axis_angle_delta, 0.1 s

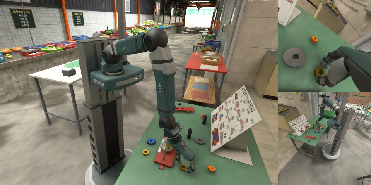R 593 -7 22, 0 0 -100, 100 -4 0, 34, tips 15 22 124, 24 71 125, 7 71 125. Base. Camera 795 -515 652, -64 64 -44, 70 71 1

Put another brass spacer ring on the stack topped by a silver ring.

position: 0.0 0.0 -1.0; rotation: -0.08 -1.00 -0.01 0.1; gripper: 2.7; thumb: 0.0 0.4 0.0; index: 0.0 -0.5 0.0; middle: 0.0 -0.5 0.0
base: 0.0 0.0 0.0
